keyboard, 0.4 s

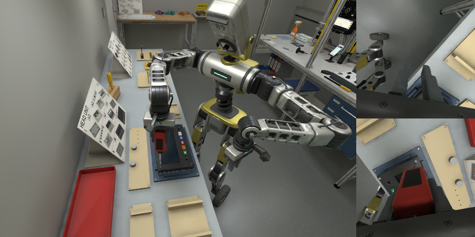R -44 546 520, 0 100 1, -100 0 4, 42. L 251 613 450, 0 100 0, -82 0 -57, 21. Base. Camera 1645, 3 64 77, 100 -5 0

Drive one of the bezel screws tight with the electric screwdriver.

R> a1 f6 s1 x10
